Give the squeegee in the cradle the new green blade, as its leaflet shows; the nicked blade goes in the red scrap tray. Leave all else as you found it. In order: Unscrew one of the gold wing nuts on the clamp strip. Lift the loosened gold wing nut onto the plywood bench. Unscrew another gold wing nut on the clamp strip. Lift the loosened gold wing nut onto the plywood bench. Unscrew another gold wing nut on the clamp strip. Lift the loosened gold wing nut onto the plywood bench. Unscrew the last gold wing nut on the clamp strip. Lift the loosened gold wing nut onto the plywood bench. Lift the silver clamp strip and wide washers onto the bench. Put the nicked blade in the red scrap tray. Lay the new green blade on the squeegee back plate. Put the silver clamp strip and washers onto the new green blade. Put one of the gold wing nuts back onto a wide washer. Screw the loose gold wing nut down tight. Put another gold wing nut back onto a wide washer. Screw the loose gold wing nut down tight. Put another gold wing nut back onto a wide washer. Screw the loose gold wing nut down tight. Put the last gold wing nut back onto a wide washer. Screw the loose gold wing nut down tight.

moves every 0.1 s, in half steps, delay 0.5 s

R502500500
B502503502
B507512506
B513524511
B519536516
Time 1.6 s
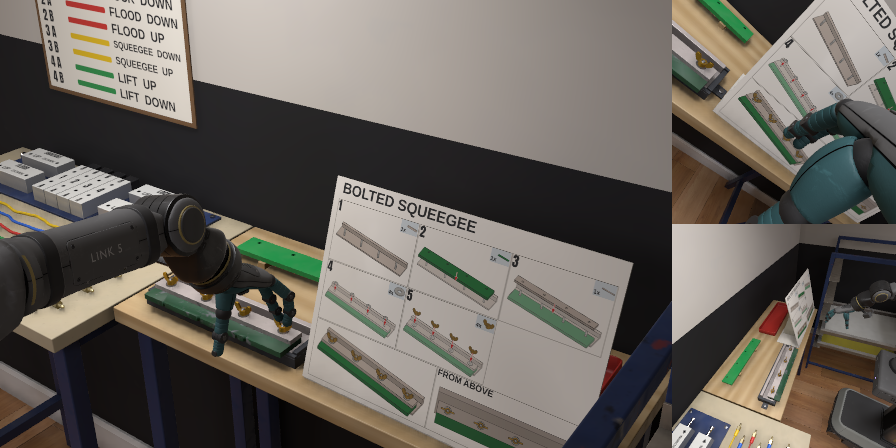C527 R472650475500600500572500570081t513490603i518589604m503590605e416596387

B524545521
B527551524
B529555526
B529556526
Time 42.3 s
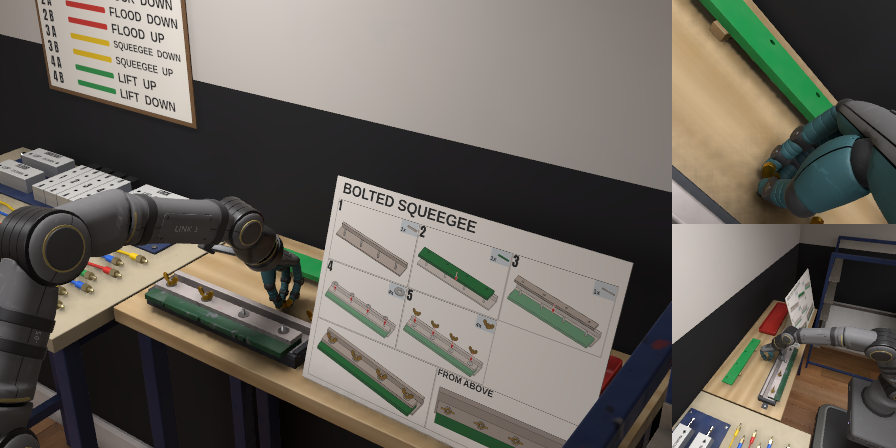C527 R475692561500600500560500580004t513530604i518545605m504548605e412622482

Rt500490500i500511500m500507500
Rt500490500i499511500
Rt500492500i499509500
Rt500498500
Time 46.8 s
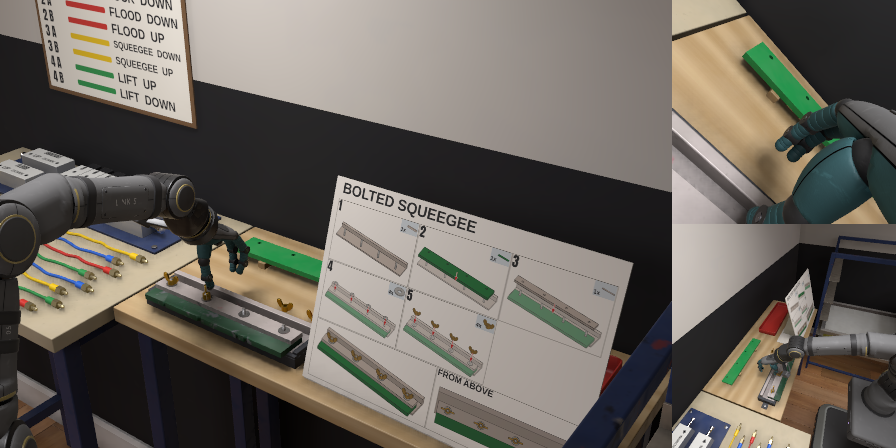C527 R449681564500600500560500580049t510511604i518572606m504573605e399616475

R526500477t498492500
R534498487t496493500
R536498501t495495500
R536498511t494497500
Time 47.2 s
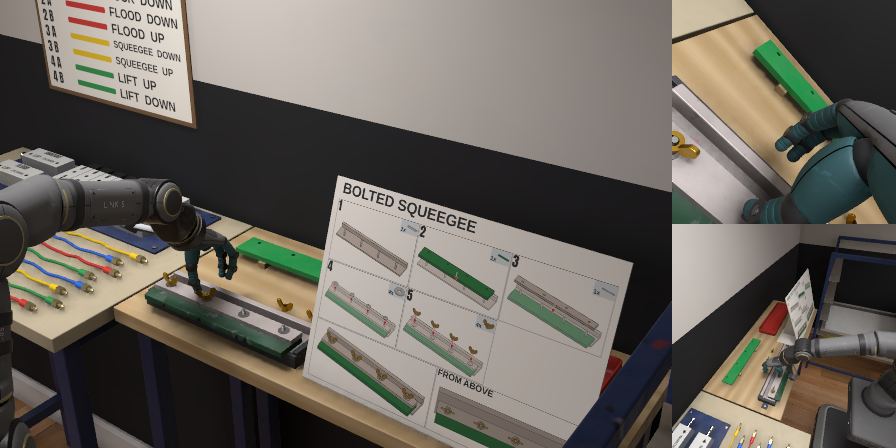C527 R446681560500600500560500580048t516512604i518572606m504573605e398614470

R528500523t493500500
R520500530t493503500
R508500533t495506500
R497498535t497507500
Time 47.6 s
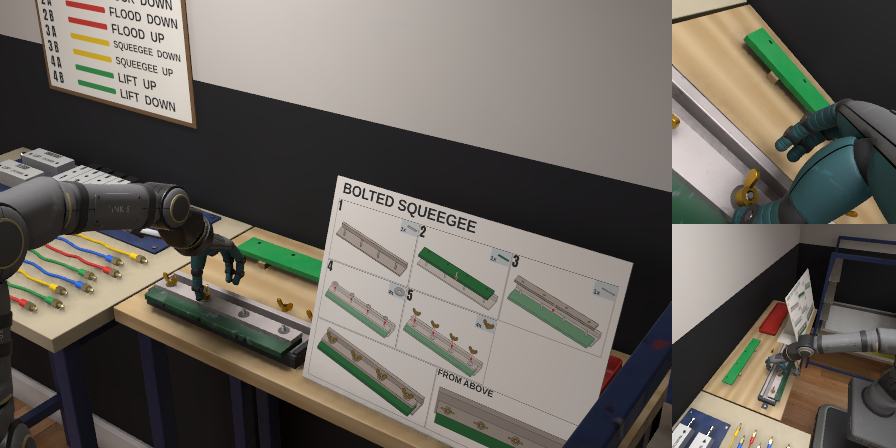C527 R450681556500600500560500580056t518504604i518572606m504573605e399613468

R484498528t499508500
R475498521t502508501
R468500507t504507501
R465500497t506506501
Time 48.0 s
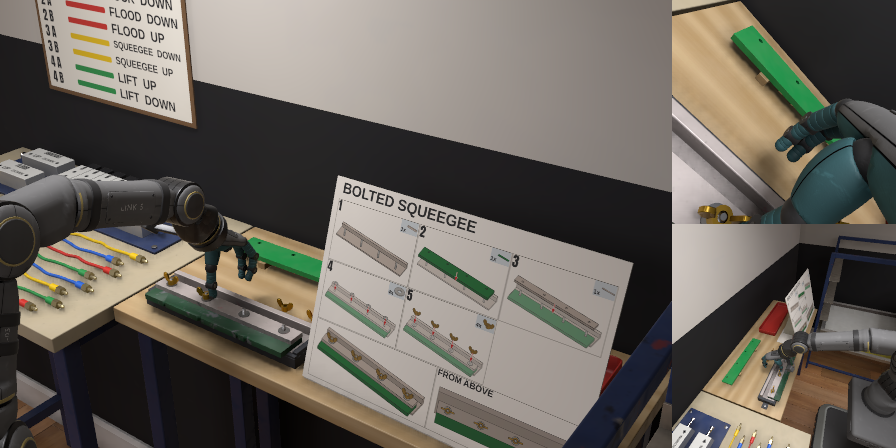C527 R454681560500600500560500580060t511499604i518572606m504573605e400615472

R470500483t507503500
R476500475t507500500
R486500468t506497500
R496500465t505494501
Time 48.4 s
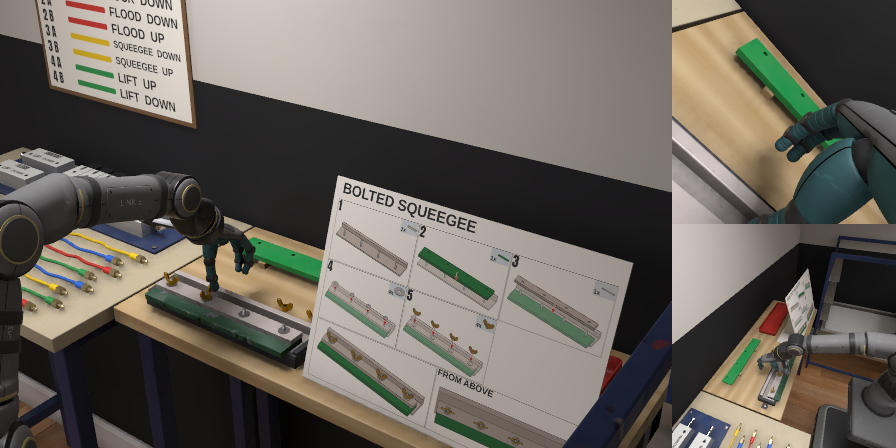C527 R452681564500600500560500580054t507506604i518572606m504573605e400617476

R510502465t503492500
R521500471t500491500
R531500481t498492500
R536500491t496493500
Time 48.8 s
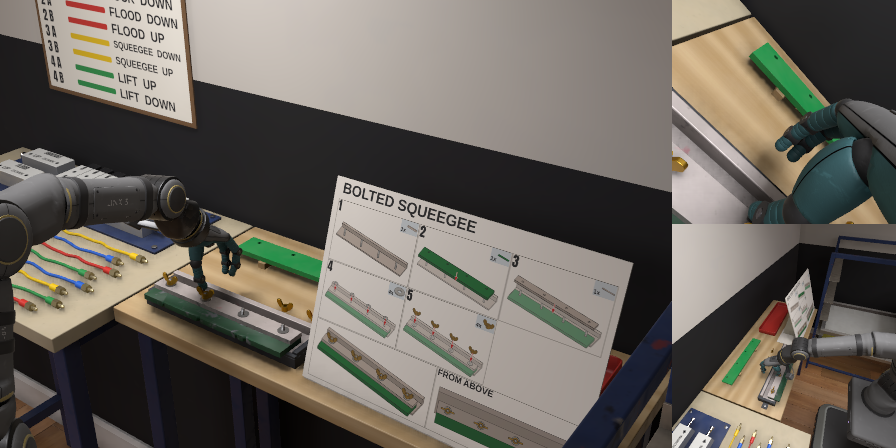C527 R447681562500600501560499580046t512514604i518572606m504573605e398615472

R536500504t494495500
R534500515t493498500
R526500526t492501500
R516500532t493504500
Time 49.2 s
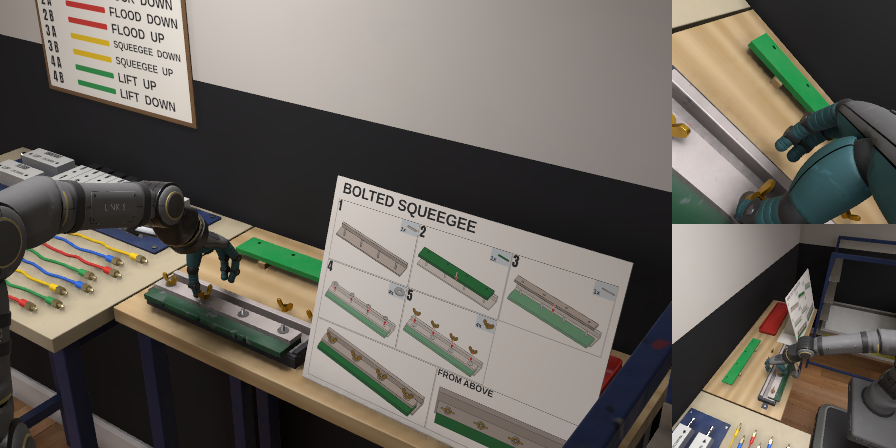C527 R449681556500600501560500580052t519507605i518572606m504573605e399613467

R503500534t495507500
R490498530t498508500
R478498524t501509500
R472500514t503508500
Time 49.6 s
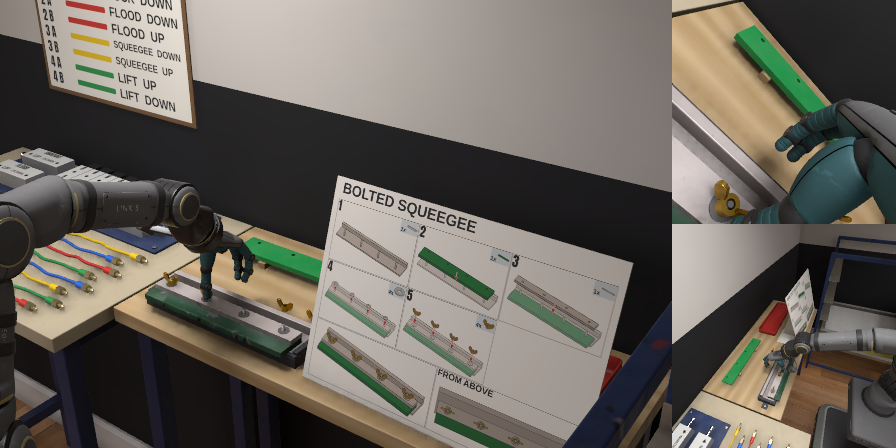C527 R453681558500600500560500580061t515499604i518572606m504573605e400614470

R469500502t505507500
R471500492t506504501
R498500489t506501501
R525500493t506498501
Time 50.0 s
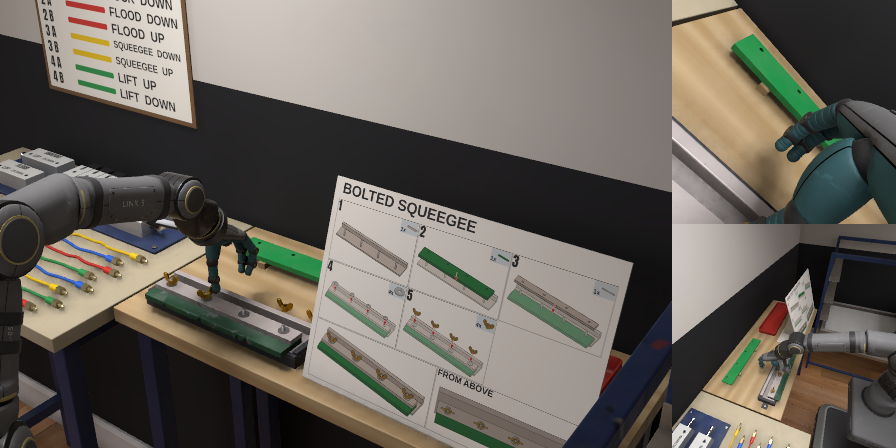C527 R453681563500600500560500580057t507502604i518572606m504573605e400616475

R531500498t505497500
R520500500t501496500
Rt499497500
Rt498497500
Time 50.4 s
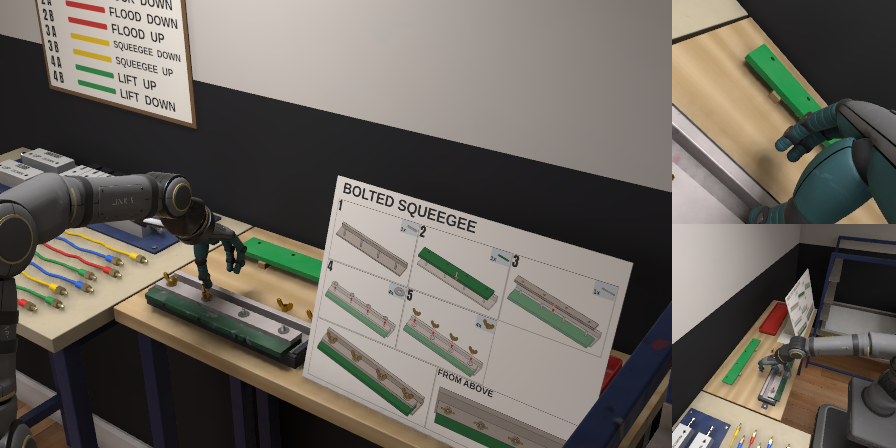C527 R448681564500600500560500580048t509512604i518572606m504573605e399616474

hold
R498500499
R487500501
R474500501
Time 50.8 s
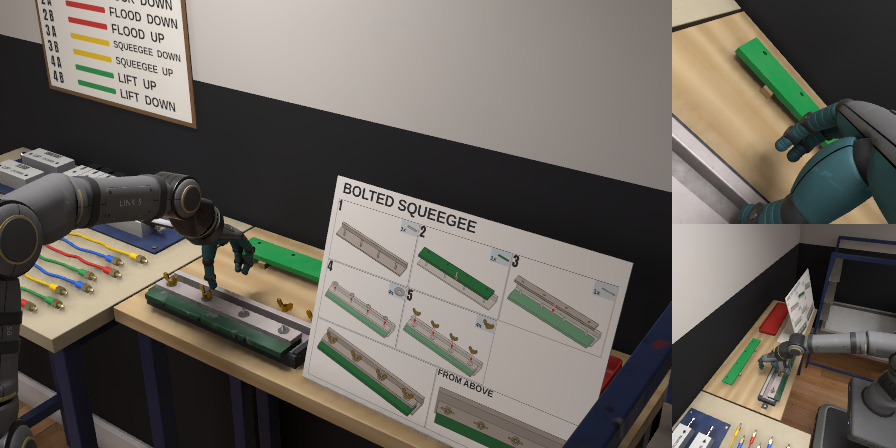C527 R452681563500600500560500580051t514508604i518572606m504573605e400616475

R467498494
R467498484
R476498472
R489500467t503495500
R506500465t502494500
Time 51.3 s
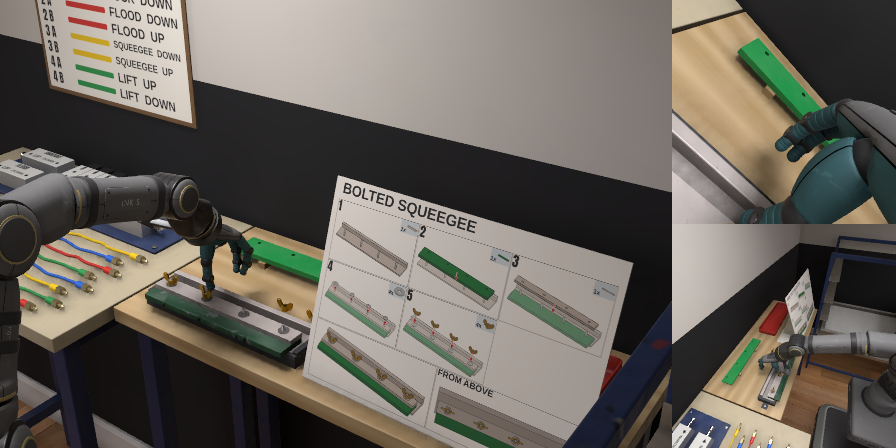C527 R451681563500600500560500580053t513506604i518572606m504573605e400616475

R518500469t500494500
R527498480t498495500
R534498490t497495500
R536498504t496497500
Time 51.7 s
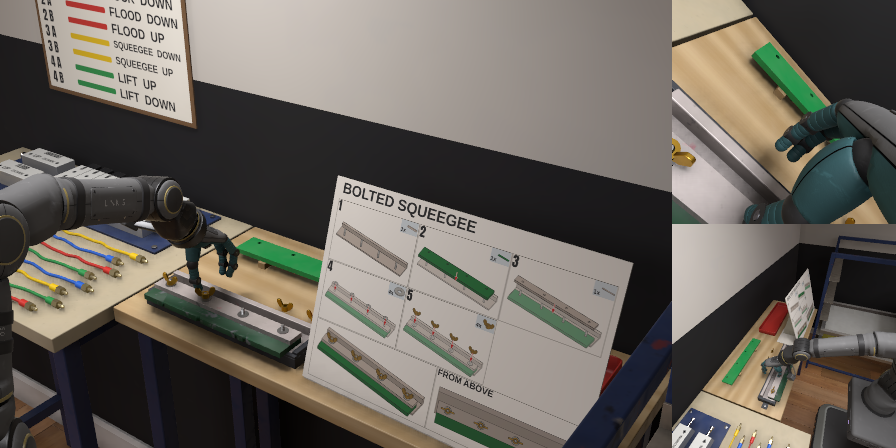C527 R446681561500600500560500580049t513510604i518572606m504573605e398614471

R535500513t495499500
R527500524t495501500
R518500530t495503500
R505498534t496505500
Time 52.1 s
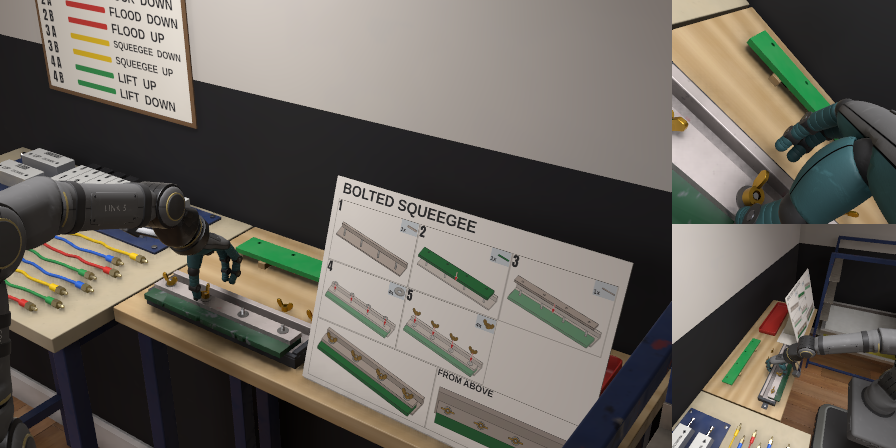C527 R449681556500600500560500580055t516504605i518572606m504573605e399613467

R494498533t497507500
R483500527500500500500t500508500e488510521
R473500520t502508500
R468500507t504507500
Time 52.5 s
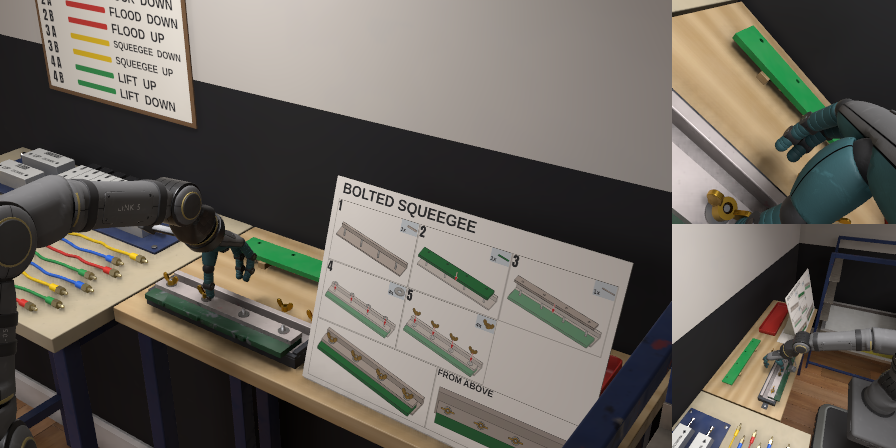C527 R454681559500600500560500580060t513500604i518572606m504573605e400614471

R466498495t506506500
R470500483t507503500
R474500474t507500501
R487500466t507496501
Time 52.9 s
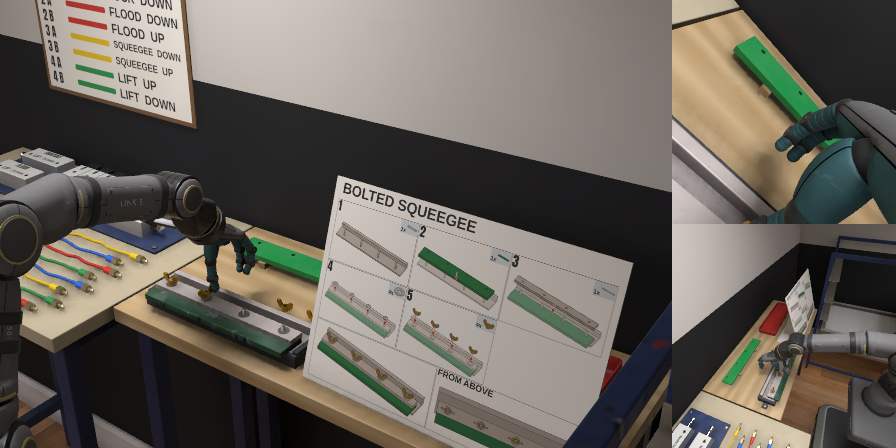C527 R452681564500600500560500580056t507504604i518572606m504573605e400617475

R497500463t505494501
R512502467t502492500
R523500472t499491500
R532500483t497492500
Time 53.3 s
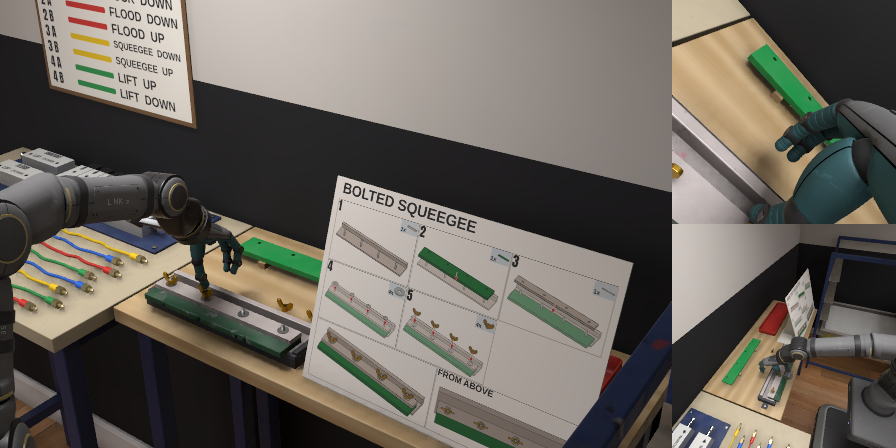C527 R447681563500600500560500580046t510513603i518572606m504573605e397616474

R535500496t496493500
R536500509t494496500
R531500518t494499500
R523500526t493502500
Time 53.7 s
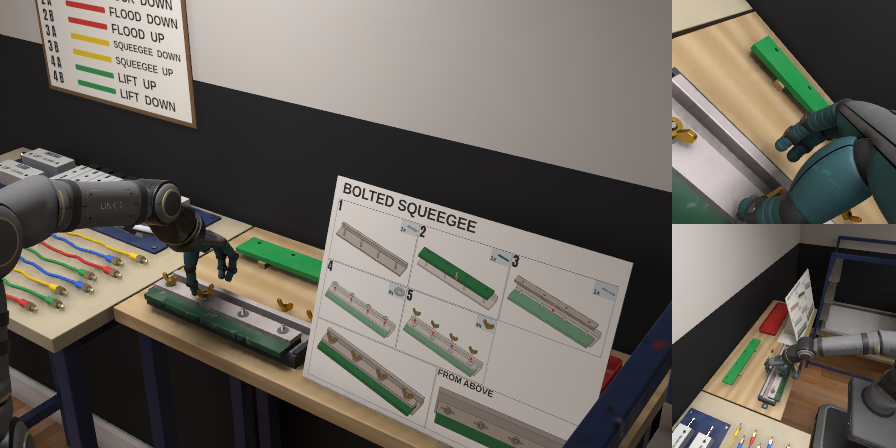C527 R447681557500600500560500580049t518510604i518572606m504573605e397613468

R514498532t494504500
R500498534t496506500
R488500531t500504500
R476500522t502503500
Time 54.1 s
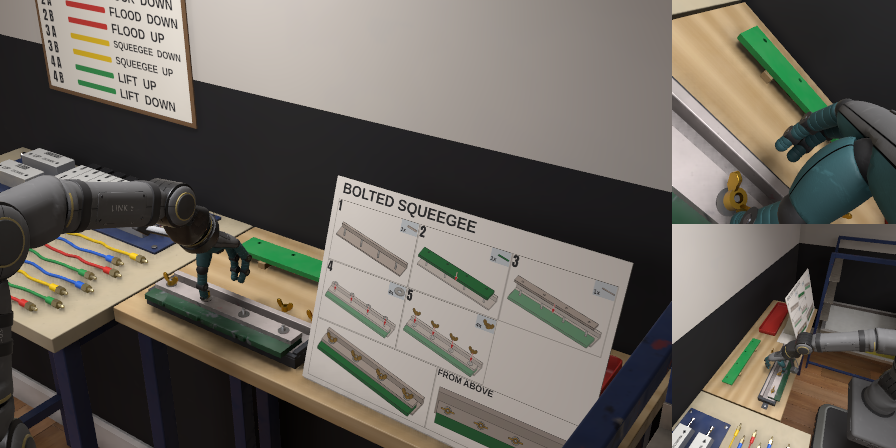C527 R452681557500600500560500580059t517501604i518572606m504573605e399614469

R472500512
R470498498
R469498488
R475500477
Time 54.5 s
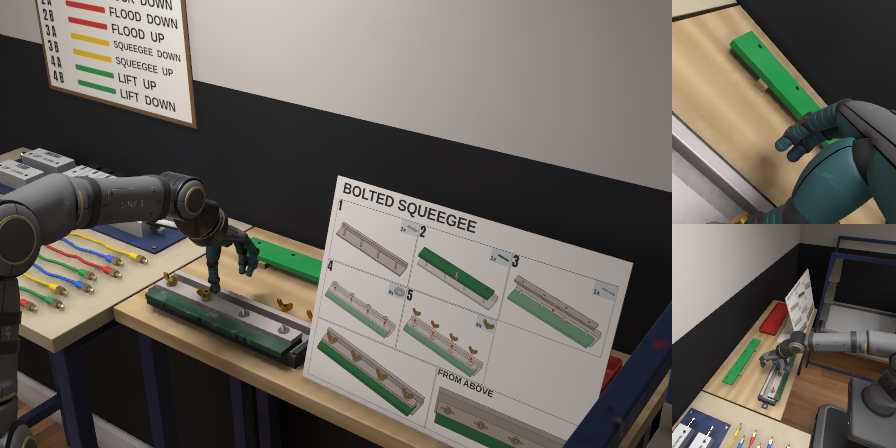C527 R454681562500600500560500580055t510504604i518572606m504573605e400616475

R485500469
R497500466
R506498467
R517498473
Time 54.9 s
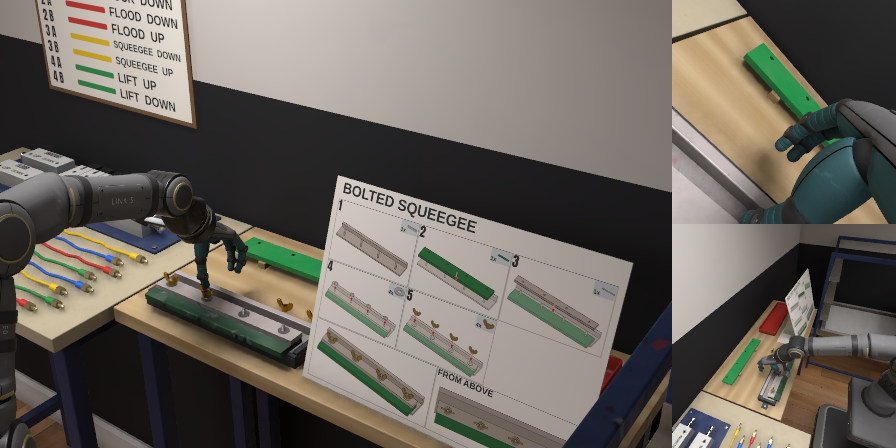C527 R449681564500600500560500580053t512506604i518572606m504573605e398616475

R527498480
R533500492
R530500502
R505500506
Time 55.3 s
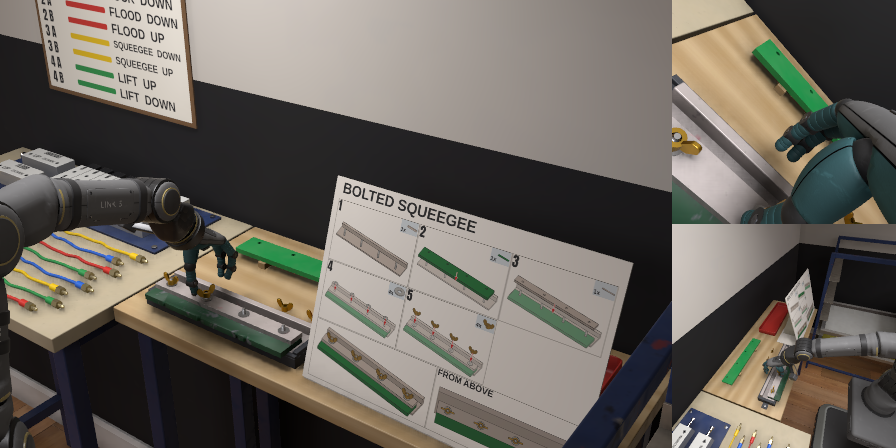C527 R446681559500600500560500580053t512506604i518572606m504573605e397614470

R481500506
R476500502
R487500501
hold
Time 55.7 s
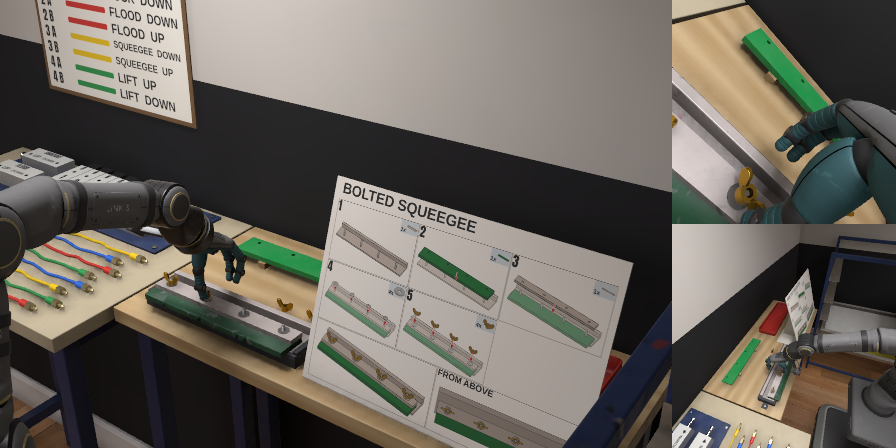C527 R450681556500600500560500580053t512506604i518572606m504573605e398613468

hold
R498500496t500503500i500498500m500497500
R493502493500502500500t500509500i500493500m500492500
R490504490500504500500t500512500i500489500m500488500
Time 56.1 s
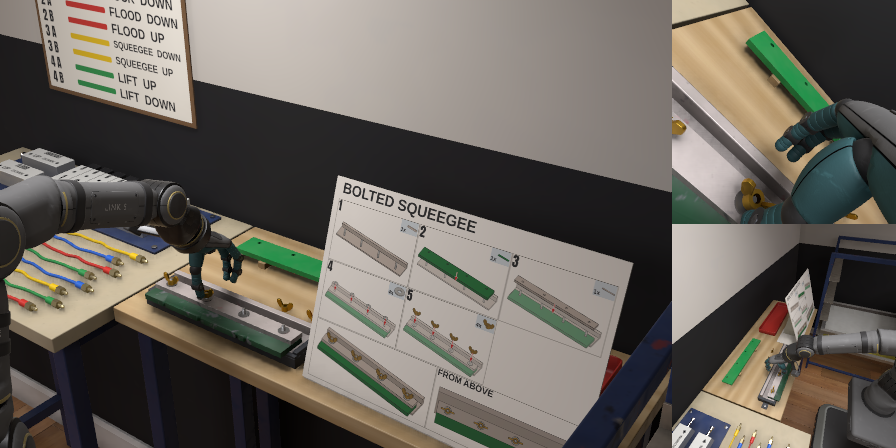C527 R448681557500600500560500580053t512506604i518572606m504573605e398613468

R489504487500506500500t500512500i500489500m500488500
R489504487500506500500t500510500i500494500m500490500
R489504487t500503500i500494500m500495500
Rt500503500i500495500m500497500
Rt501500500i500497500
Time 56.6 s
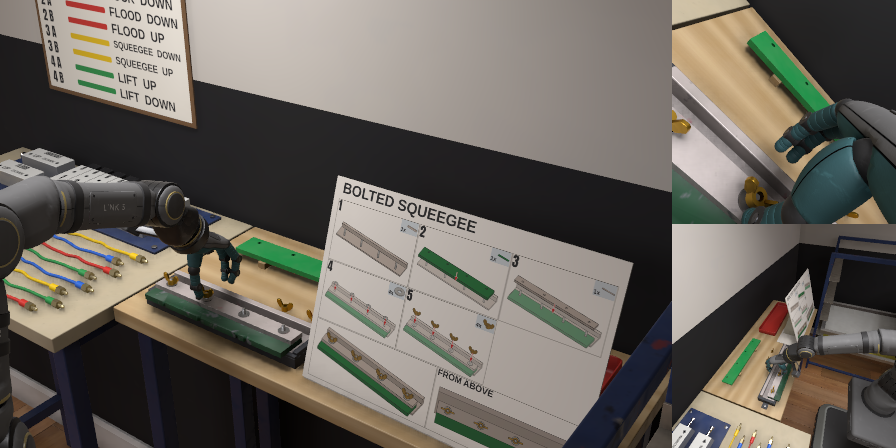C527 R447681556500600500560500580044t512511604i518568606m504568605e397613467

Rt501506499i499495499m500497500
Rt500504500i500496500m500496500
Rt500504500i500494500m500495500
Rt500503500i500495500m500495500
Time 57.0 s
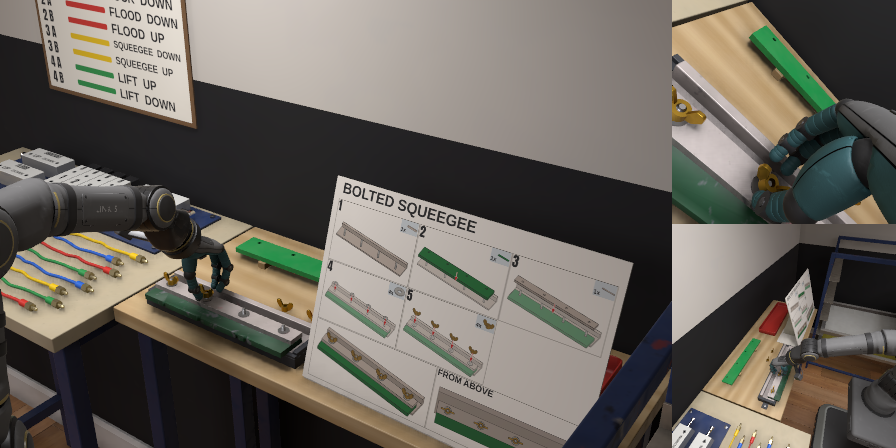C527 R445682554500600500563500578024t512521604i518559606m504557605e397612465

Rt500503500i500494500m500495500
Rt500504500i500494500m500495500
Ri500494500m500495500
Rt500501500i500497499m500499500
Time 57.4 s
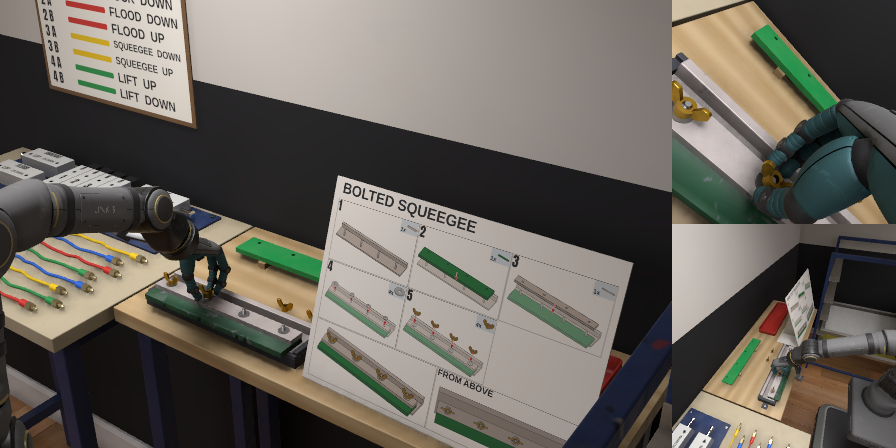C527 R445682554500600500563500578015t513525604i518553606m504553605e397612465

Rt500505498i499495497m500498498
Rt500510496i499493496m500497497
Rt501512496i499492497m500496498
Rt500510497i499493498
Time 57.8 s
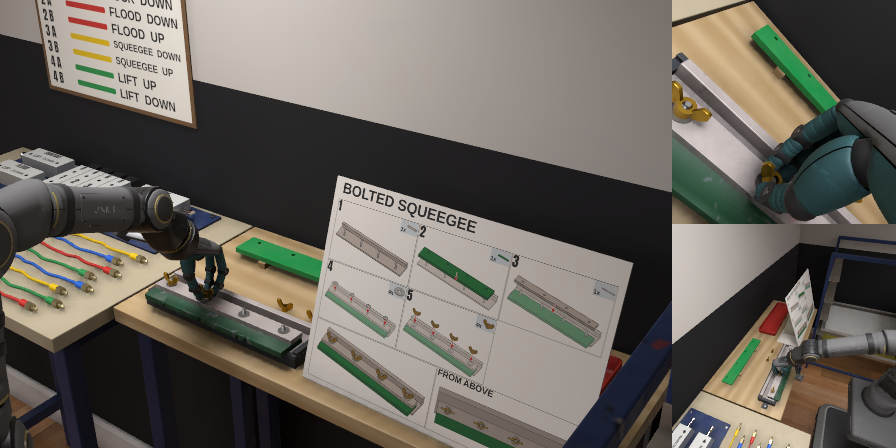C527 R445682554500600500563500578008t513527604i518548606m504548606e397612465

Rt500507498i499494498m500497499
Rm500496498
Rt500508497i500493497
Rt500510497i500492497
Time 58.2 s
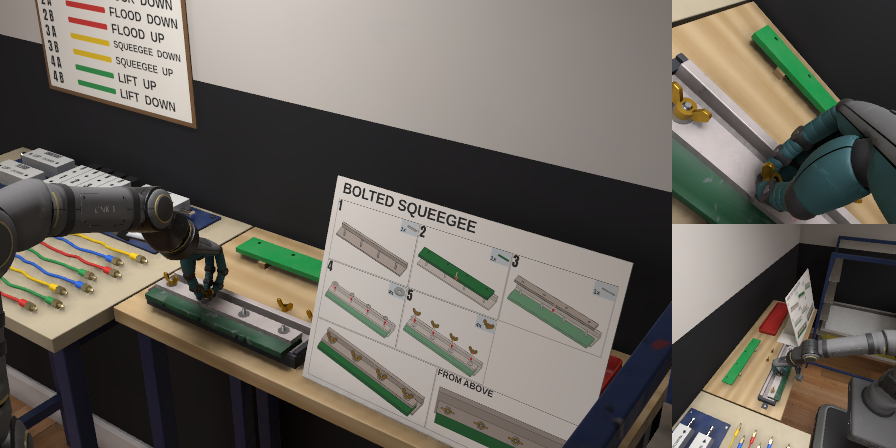C527 R445682554500600500563500578005t513529604i518546605m504548605e397612465

Rm501496498
Rt500512496i499492497m501495498
R501498498500502500500
R501496498
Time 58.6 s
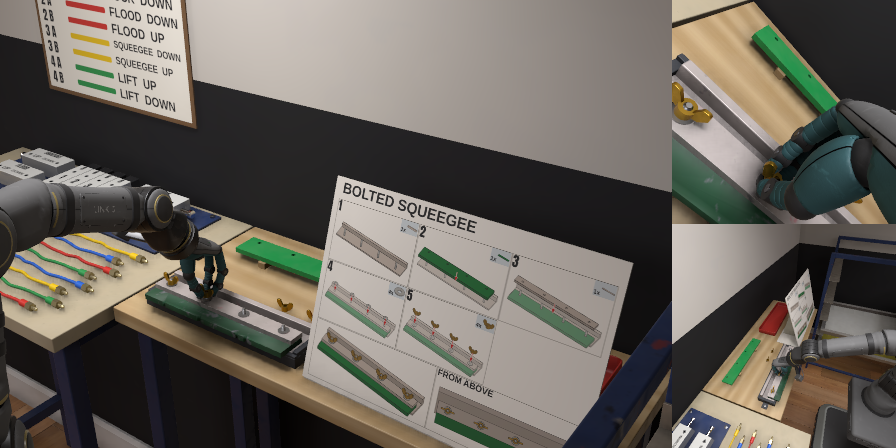C527 R444682554500600500563500578004t514530604i517546605m503548605e397612465

R503492500
R503490500
R503488500
R501488498
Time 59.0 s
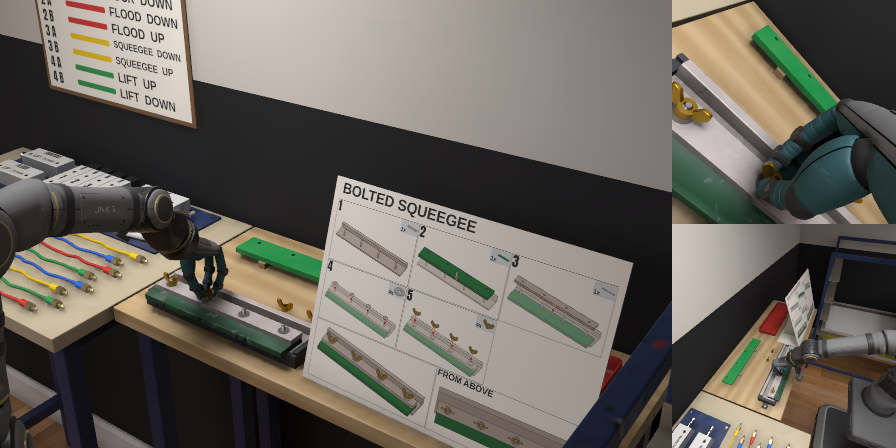C527 R445682554500600500563500578004t514530604i518545605m504548605e397612465

hold
R500496500
R502498501
hold
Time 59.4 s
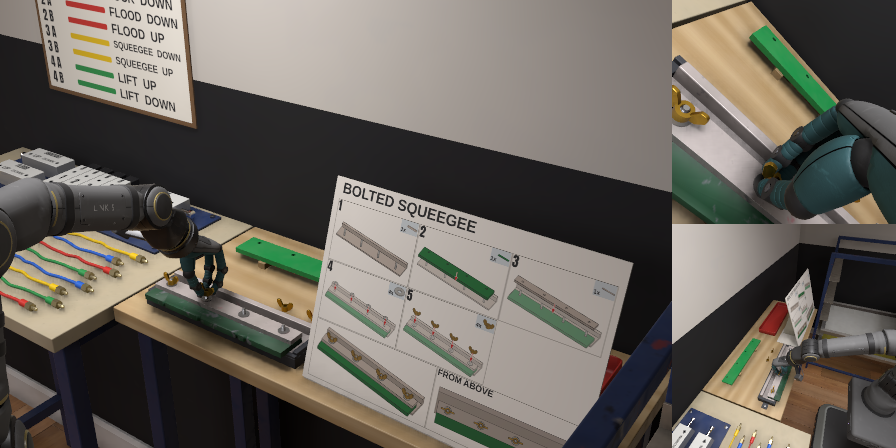C527 R445681554500600500563500577004t513530604i518545605m504548605e397612464

hold
R509492509500498500500m500493497
R518484520500496500500
R533484543
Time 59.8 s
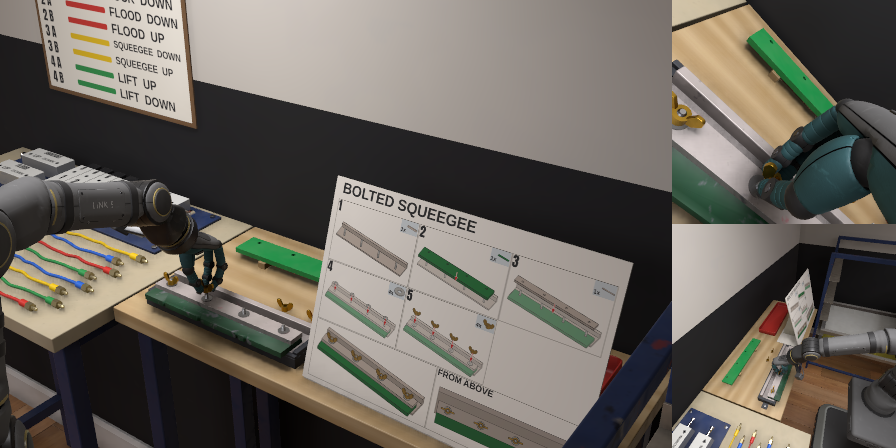C527 R445679554500600500563500577004t513530604i518545605m504548605e397612464

R547496564500496500500
R558516577500496500500
R558534577502496501500
R547556558502496501500
R530572537
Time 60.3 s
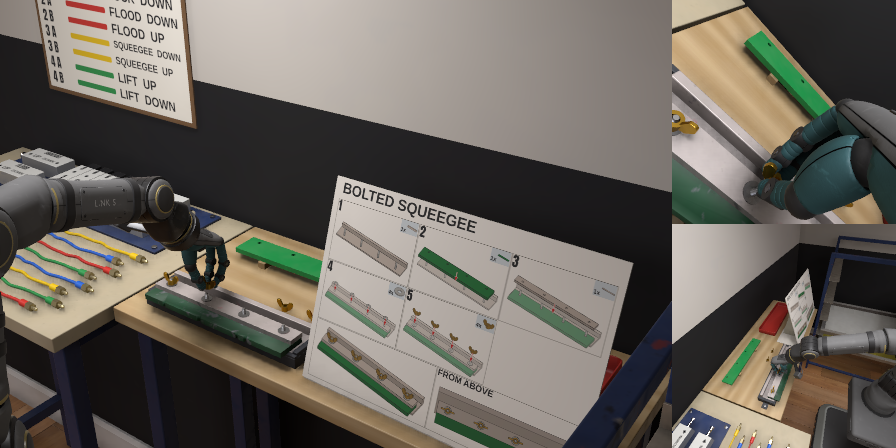C527 R446678556500600500562500578004t513530604i518545605m504547605e397613468

R515568516
R507550507t500509497i500494498m500495498e500516520
R502528501t500503499i500498499m500498499
Rt500499500i500501500m500501500
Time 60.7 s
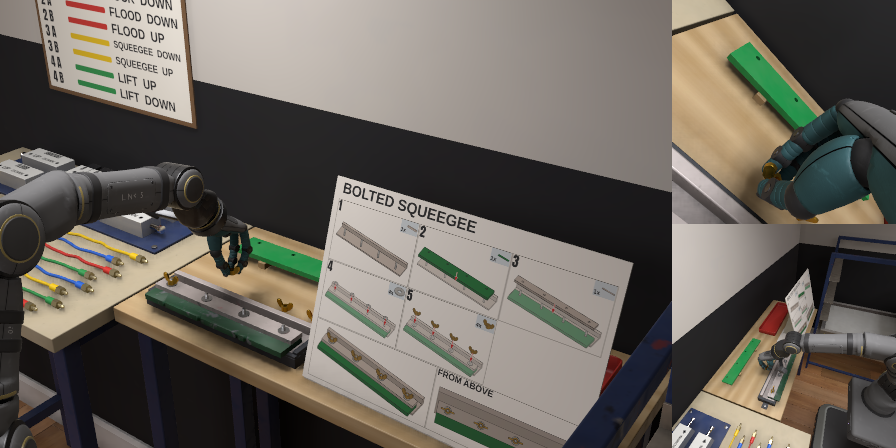C527 R455680568500600499561501579004t513530604i518545605m504547605e400619480

Rt500499500
Rt500499500i500502500m500502500
Rt500498500i500503500m500503500
Rt500495500i500508500m500508500
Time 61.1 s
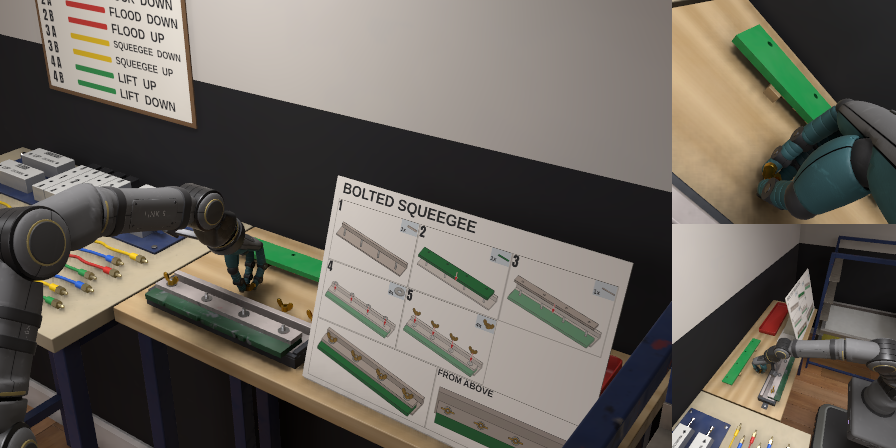C527 R459691573500600499560501580004t513530604i518545605m504547605e404625487

Rt500491500i500513500m500510500
Ri499514499m500507500
Rt500496500i499511499m500503500
Rt500500501i500504500
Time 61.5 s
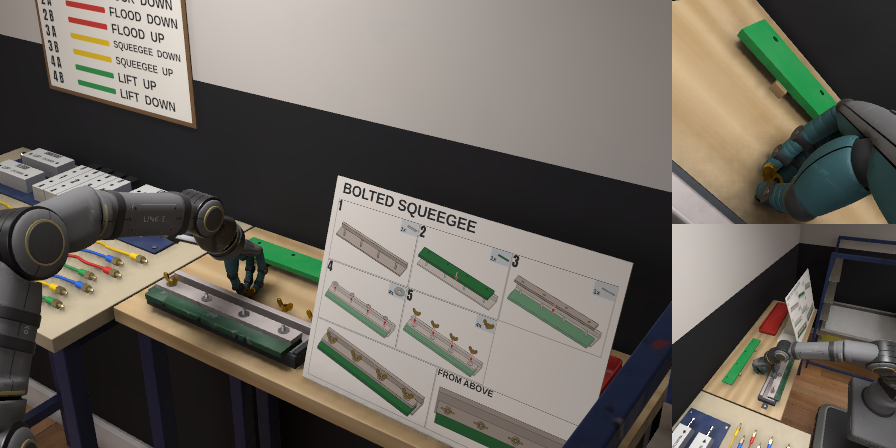C527 R459693573500600500560500580007t513527604i518546605m504549605e403625488

Rt500503500i500502501
Rt500509499i500497501m500499500
Rt501513497i500493499m500497499
Rt501514496i500491498m500496498
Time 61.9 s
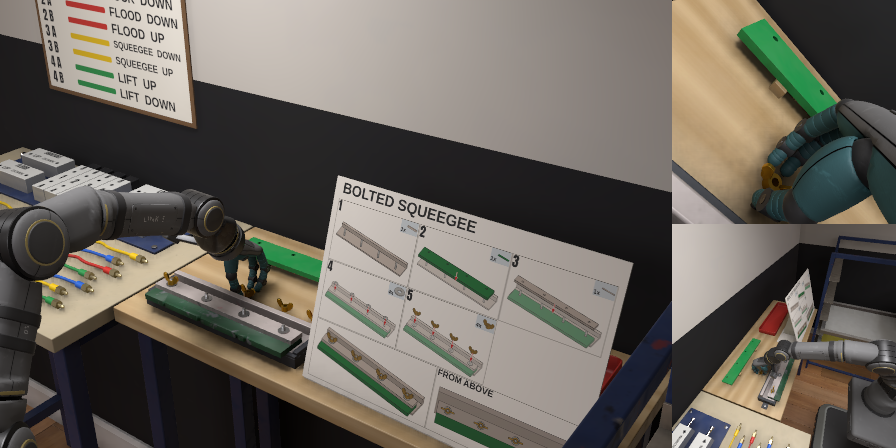C527 R459693573500600500560500580025t513520604i518557605m504557605e403625488

Rt500495501i500498500m500501500
Rt499489502i500502501m500503501
R501486498t499483502i500509501m500509501
R501470498t500483501i500514501m500513501
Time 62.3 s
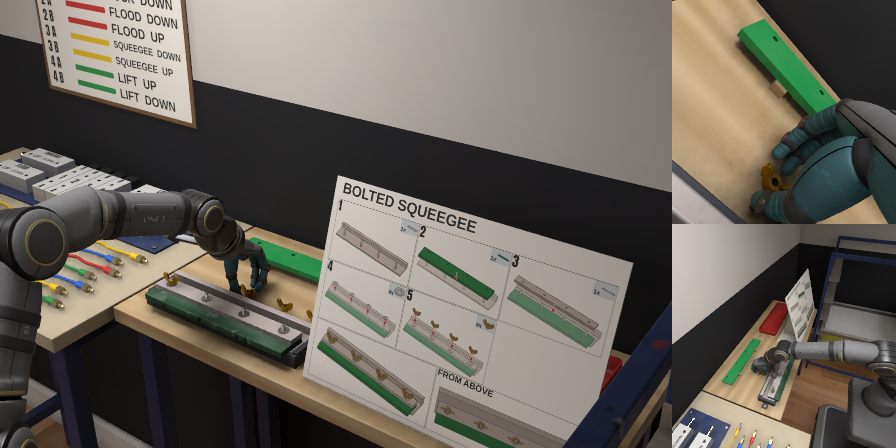C527 R459693573500600500560500580025t513522604i517562605m504558605e403625488

R496446499t500485500i500515500m500514500
R487426498t500490500i500509500m500509500
R466420495
R444424489
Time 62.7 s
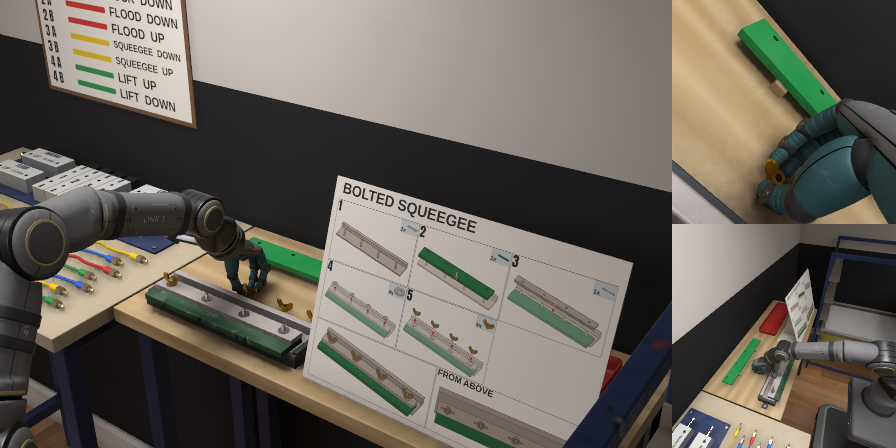C527 R459693573500600500560500580021t513523604i517557605m504557605e403625487

R419446486
R404472482
R406502483
R417526485
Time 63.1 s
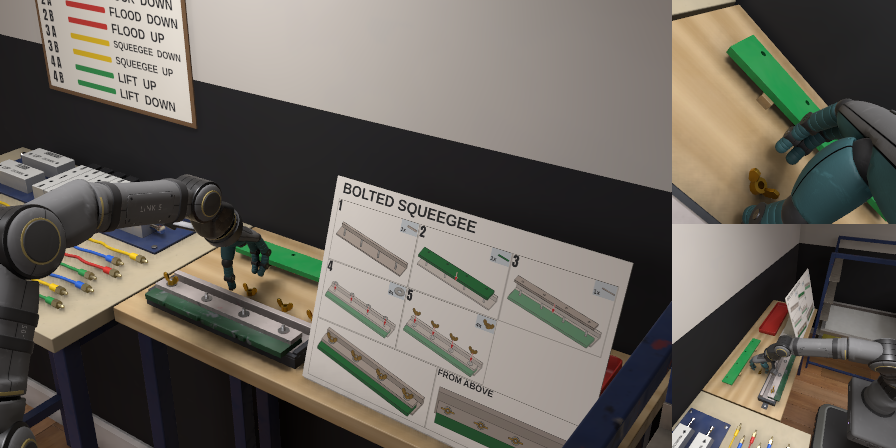C527 R458685573500600500560500580051t513508604i517572605m503571605e402623486

R445538490
R472540494
R494528498
R500514500
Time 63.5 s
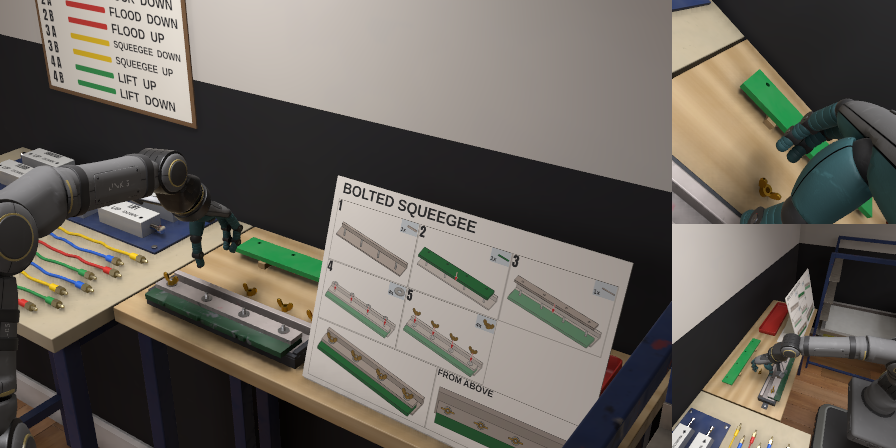C527 R445674571500600500560500580053t513506604i517572605m503572605e396618478

R503504500
hold
hold
R514498501
